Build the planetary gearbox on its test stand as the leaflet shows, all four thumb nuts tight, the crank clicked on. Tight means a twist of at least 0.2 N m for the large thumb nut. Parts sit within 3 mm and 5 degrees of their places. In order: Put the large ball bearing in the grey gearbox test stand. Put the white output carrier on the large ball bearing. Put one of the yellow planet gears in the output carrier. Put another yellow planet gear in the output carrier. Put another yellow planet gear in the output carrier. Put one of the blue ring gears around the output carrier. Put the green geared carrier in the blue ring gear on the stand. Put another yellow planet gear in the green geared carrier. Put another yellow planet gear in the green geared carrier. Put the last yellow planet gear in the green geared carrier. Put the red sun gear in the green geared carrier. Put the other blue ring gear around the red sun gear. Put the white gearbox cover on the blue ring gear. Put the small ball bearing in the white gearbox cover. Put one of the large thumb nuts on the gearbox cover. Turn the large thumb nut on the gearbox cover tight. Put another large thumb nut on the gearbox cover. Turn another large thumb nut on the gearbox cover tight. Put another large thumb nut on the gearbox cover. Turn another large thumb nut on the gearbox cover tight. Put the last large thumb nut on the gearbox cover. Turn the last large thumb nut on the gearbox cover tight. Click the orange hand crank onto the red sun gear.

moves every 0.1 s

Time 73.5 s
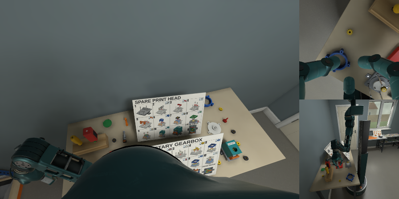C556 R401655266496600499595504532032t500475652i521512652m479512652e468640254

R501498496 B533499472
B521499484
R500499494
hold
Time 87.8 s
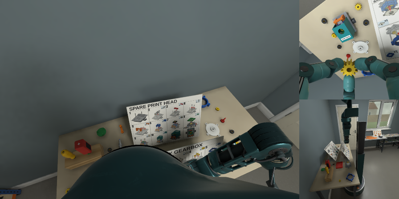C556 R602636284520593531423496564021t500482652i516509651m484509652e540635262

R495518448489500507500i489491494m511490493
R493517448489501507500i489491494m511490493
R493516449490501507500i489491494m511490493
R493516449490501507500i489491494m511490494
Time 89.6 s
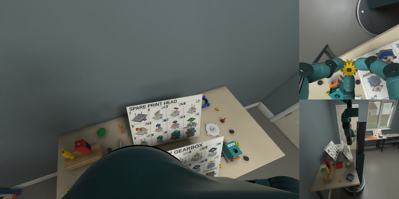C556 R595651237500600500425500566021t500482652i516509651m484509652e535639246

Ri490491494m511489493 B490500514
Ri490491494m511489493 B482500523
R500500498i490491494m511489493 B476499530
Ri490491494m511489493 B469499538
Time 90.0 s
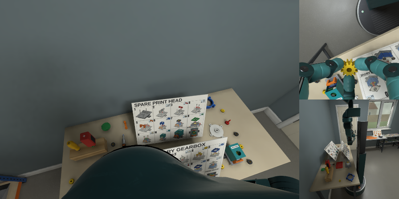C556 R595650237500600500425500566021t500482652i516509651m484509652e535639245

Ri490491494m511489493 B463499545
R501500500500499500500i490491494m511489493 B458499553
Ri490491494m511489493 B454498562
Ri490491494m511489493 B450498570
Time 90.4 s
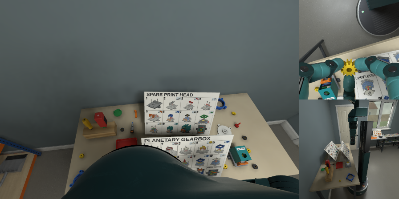C556 R595650237500600500424500566021t500482652i516509651m484509652e535639246

Ri490491494m511489493 B446497575
Ri490491494m511489493 B444497579
Ri490491494m511489493 B443497581
Ri490491494m511489493 B443496582
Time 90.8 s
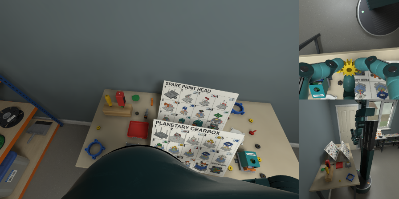C556 R596650237500600500424500565021t500482652i516509651m484509652e536639247

Ri490491494m511489493 B443496583
Ri490491494m511489493 B445496580
Rt500512494i490490494m511489493 B448497576
Ri490490494m511489493 B450497572
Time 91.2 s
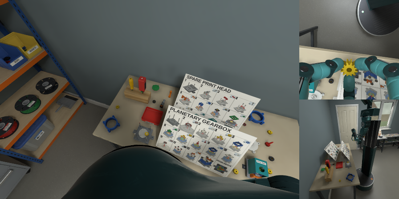C556 R595651237500600500424500566021t500482652i516509651m484509652e535639247

Ri490490494m511489493 B455497566
Rt500511495i490490494m511489493 B460498559
Ri490490494m511489493 B465498550
Ri490490494m511489493 B471499541
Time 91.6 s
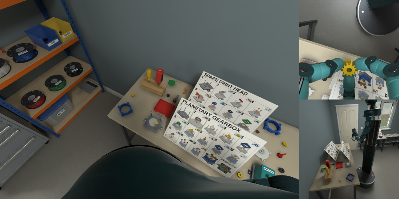C556 R595651237500600500424500566021t500482652i516509651m484509652e535639247

Ri490490494m511489493 B478499532
Ri490490494m511489493 B486499521
R499500501i490490494m511489493 B493499512
R499500501i490490494m510489493
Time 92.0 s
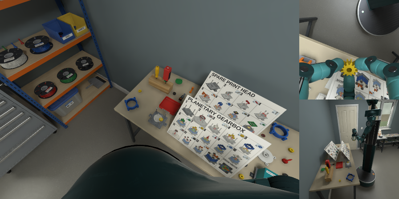C555 R595651238500600500424500566021t500482652i516509651m484509652e535639247

Ri490490494m510489493
Ri490490494m510489493
Ri490490494m510489493
Ri490490494m510489494
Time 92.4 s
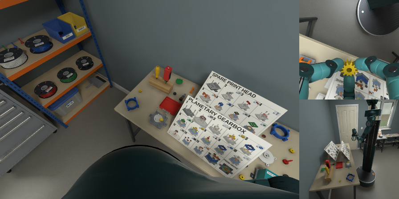C556 R595651237500600500424500565021t500482652i516509651m484509651e535639246

Ri490490494m510489494
R500500500i490490494m510489494
Ri490490494m510489493
Ri490490494m510489493
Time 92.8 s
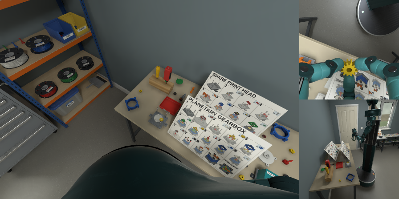C556 R595651237500600500424500566021t500482652i516509651m484509651e535639246

Ri490490494m510489493
Ri490490494m510489494 B501500501
Ri490490494m510489494 B506500507
Ri490490494m510489494 B515500519
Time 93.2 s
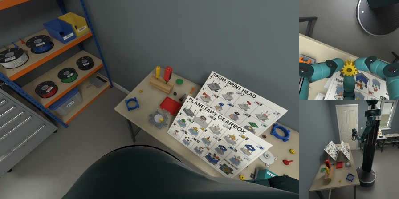C555 R595651237500600500424500566021t500482652i516509651m484509651e535639247

Ri490490494m510489494 B526501535
Ri490490494m510489494 B536502551
R498500506i490490494m510489494 B545503563
R498499505i490490494m510489494 B552504571
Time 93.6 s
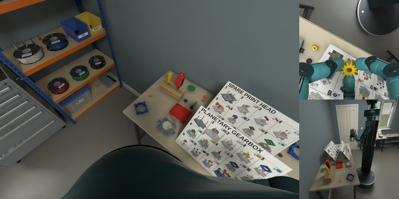C555 R595651237500600500424500565021t500482652i516509651m484509651e533639251

Ri490490494m510489494 B557505577
R499499501i490490494m510489494 B561506581
Ri490490494m510489494 B564506583
Ri490490494m510489494 B564506582
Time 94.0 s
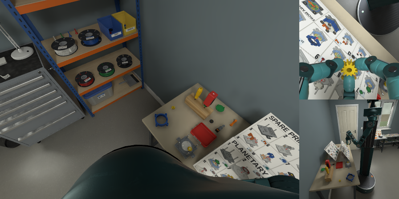C556 R595651238500600500424500565021t500482652i516509651m484509651e533639251

Ri490490494m510489494 B562506578
Ri490490494m510489494 B559506573
Ri490490494m510489494 B555505566
Ri490490494m510489494 B547504556
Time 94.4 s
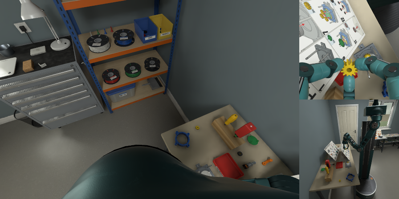C556 R595651237500600500424500565021t500482652i516509651m484509651e535639246

R499500497i490490494m510489494 B539503545
Ri490490494m510489494 B529503533
Ri490490494m510489494 B519502520
R501500496i490490494m510489494 B508502508
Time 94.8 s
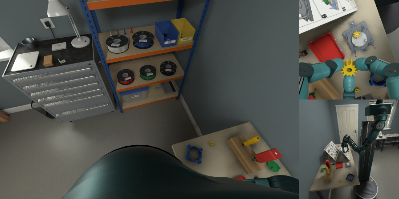C556 R595651237500600499424501566021t500482652i516509651m484509651e535639245

R501500495i490490494m510489494
Ri490490494m510489494
Ri490490494m510489494
Ri490490494m510489494
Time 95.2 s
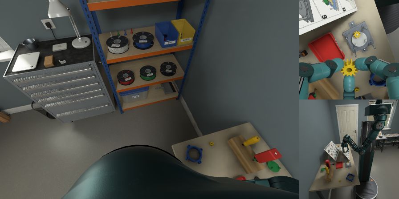C555 R595651237500600500424500565021t500482652i516509651m484509651e535639247

Ri490490494m510489494
Ri491490494m510489494
Ri491490494m510489494
Ri491490494m510489494
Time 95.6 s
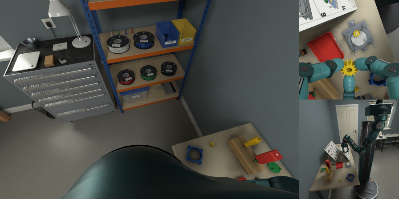C556 R595651237500600500424500566021t500482652i516509651m484509651e535639246

Ri491490494m510489494
Ri491490494m510489494
R498503501500498500500i491490494m510489494 B500500500
R496511501500495500500i491490494m510489494
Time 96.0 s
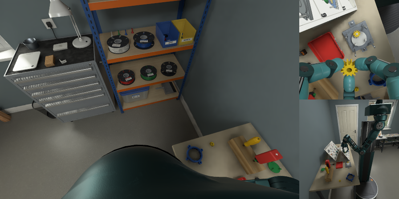C556 R595651237500600500424500565021t500482652i516509651m484509651e535640246

R494521501500490500500i491490494m510489494
R491529502500486500500i491490494m510489494
R488533504500483500500i491490494m510489494
R487535505500482500500i491490494m510489494
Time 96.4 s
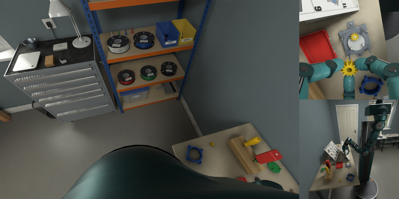C556 R592662238500600500413500549021t500482652i516509651m484509651e524644245

R487536505500483500500i491490494m510489494
R488534505501484499500i491490494m510489494
R491530504501486499500i491490494m510489494
R494524502500491499500i491490494m510489494
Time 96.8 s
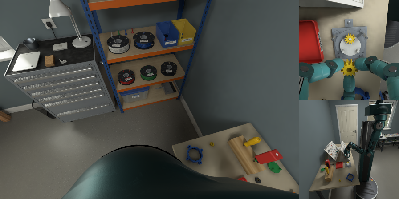C556 R587676240500600500404500528021t500482652i516509651m484509651e510646244

R497517500500496500500i491490495m510489494
R499508500i491490495m510489494
Ri491490495m510489494
Ri491490494m510489494
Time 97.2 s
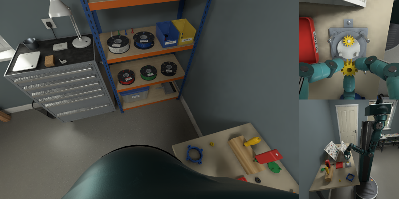C556 R586681240500600500403500524021t500482652i516509652m484509651e508647245

Ri491490494m510489494
R497502501i491490494m510489494
R491507503500498499500i491490494m510489494
R486513505i491490494m510489494
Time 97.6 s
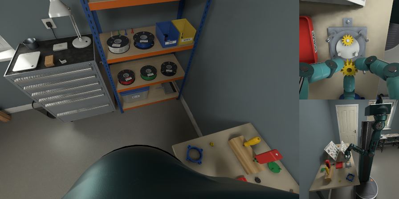C556 R585682241500600500403500523021t500482652i516509651m484509651e505647245

R486519505499498500500i491490494m510489494
R490524504i491490494m510489494
R496526502500499500500i491490495m510489494
R499524500i491490495m510489494
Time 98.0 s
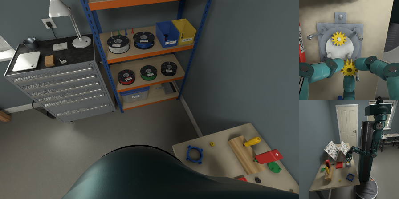C556 R581691242500600499402500521021t500482652i516509651m484509651e499647244

R501519500i491490495m510489494
R500513500i491490494m510489494
Ri491490494m510489494
Ri491490494m510489494
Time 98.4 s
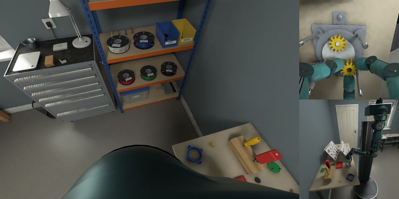C556 R581697242500600500402500521021t500482652i516509651m484509651e498647244

Ri491490494m510489494
R500500500i491490494m510489494
Ri491490494m510489494
R500501500i491490494m510489494
R500502500i491490494m510489494
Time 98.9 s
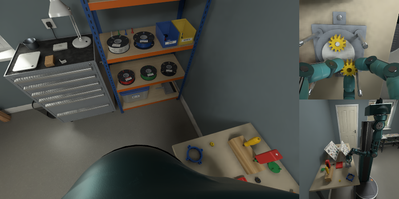C556 R581697242500600500402500521021t500482652i516509651m484509651e497647244

R500503500i491490494m509489494
R500503500i491490495m509489494
R500503500i491490495m509488494
Ri491490495m509488494
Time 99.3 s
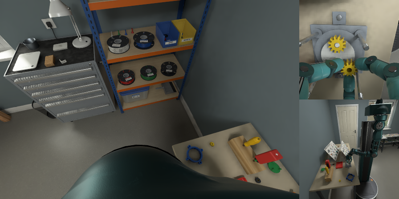C556 R581699242500600500402500521021t500482652i516509652m484509651e498647244

Ri491490494m509489494
R500500500i491490494m509489494
Ri491490494m509489494
Ri491490494m509488494
Ri491490494m509488494
R500502500i491490494m509488494
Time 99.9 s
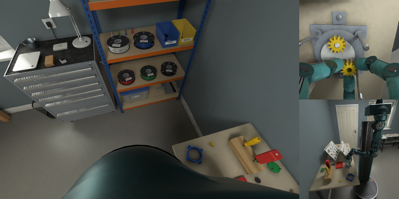C556 R581699242500600500402500521021t500482652i516509651m484509651e497647244

R500503500i491490494m509488494
R500504500i491490494m509488494
R500504500i491490495m509488494
R500504500i491490495m509488494
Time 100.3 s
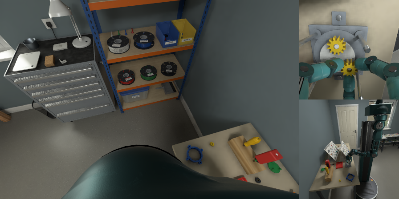C556 R581700242500600500402500521021t500482652i516509651m484509651e497647244

Ri491490495m509488494
Ri491490494m509488494
Ri491490494m509488494
Ri491490494m509488494
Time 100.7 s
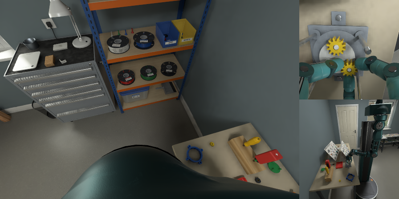C556 R581701242500600500402500521021t500482652i516509651m484509651e497647244

Ri491490494m509488494
Rt500506497i495494497m505493497
Rt500501500i499499500m501499500
Rt500499500i501500500m499500500
Rt500499500i501501500m499501500
Rt500498499i502501499m498501499
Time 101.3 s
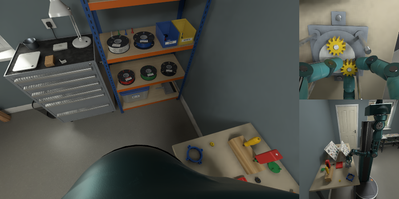C556 R581701242500600500402500521024t500480652i518510652m482510652e497647244

Rt500498500i502501500
Rt500498500i502501500m498501500
Rt500498500
R500497500t500498501i502501501m498501501
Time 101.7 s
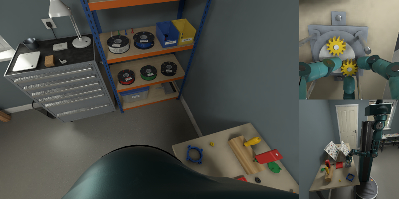C556 R581701242500600500402500521028t500478652i519511652m481511651e497647244

R500492500
R500485500t500498501
R500478500t500499500
R500473500
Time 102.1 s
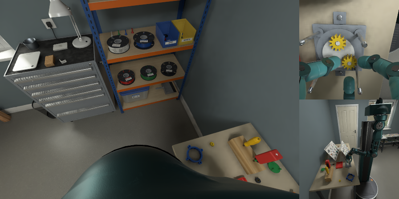C556 R581696242500600500402501521032t500476653i521512652m479512652e498647244

R500470500500500501500
R500474500
R501486500
R500496500
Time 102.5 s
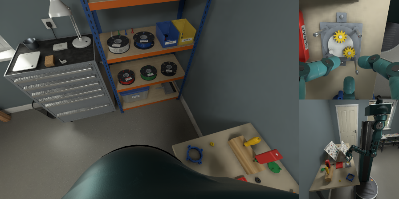C556 R581685242500600500402500521032t500475653i521512652m479512652e500647245

hold
hold
R506497507
R514493514501499501500
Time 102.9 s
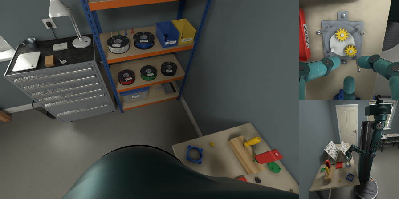C556 R582684243500600500402500521032t500475653i521512652m479512652e502647245

R521490523502499502500
R526489531
R526492538501500501500
R524496543501501501500
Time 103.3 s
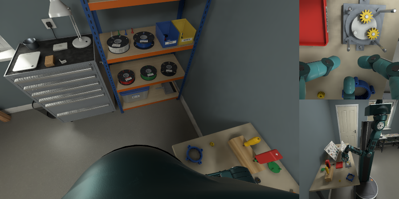C556 R592680258497600502402497521032t500475653i521512652m479512652e514646247

R519503547
R515508548500502500500
R511511549500502499500
R508511550500502499500
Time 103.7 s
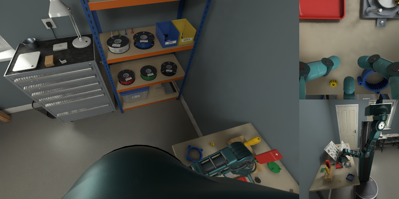C556 R598683275497600501403497523032t500475653i521512652m479512652e524643254

R506511550500502499500
R505511550500502499500
R503512550500502498500
R502513549
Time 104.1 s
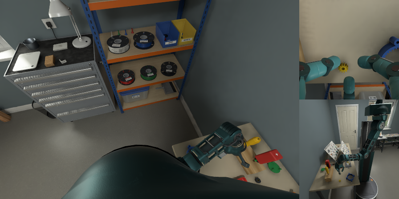C556 R600689299499600501403499526032t500475653i521512652m479512652e529639264

R501516544499501499500
R500519535499502499500
R500520520
R500517507
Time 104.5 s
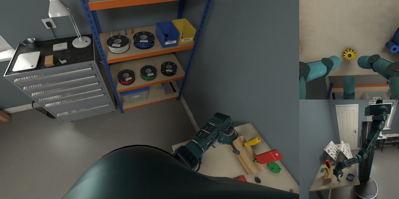C556 R600697311500600499404500528032t500475653i521512652m479512652e533635273

R500510501
hold
R500500499
hold
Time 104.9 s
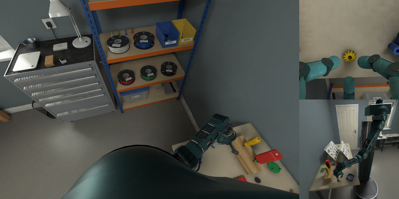C556 R600698312500600500404500528032t500475653i521512652m479512652e533635274

hold
hold
R499509500
R498518500
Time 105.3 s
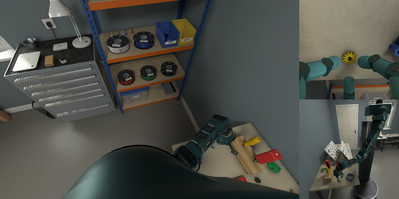C556 R600700311500600500404500528032t500475653i521512652m479512652e533635274

R498522500
R500519500
R500515500
R500510500
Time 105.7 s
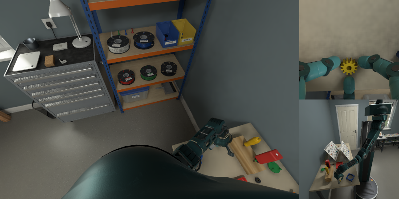C556 R600708311500600500404500528032t500475653i521512652m479512652e534634275

hold
R500501500
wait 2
Rt500503500i498499500m502499500
Rt500505500i496498500m504498500
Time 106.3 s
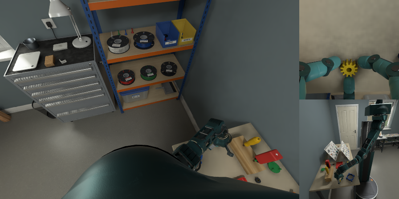C556 R600709311500600500404500528030t500477653i520512653m480512652e535633275

Rt500505500i496497500
Rt500505500i496497500m504498500
Rt500505500i495497500m504498500
Rt500503498i496498498m504498498
Rt500507496i490494495m509495495
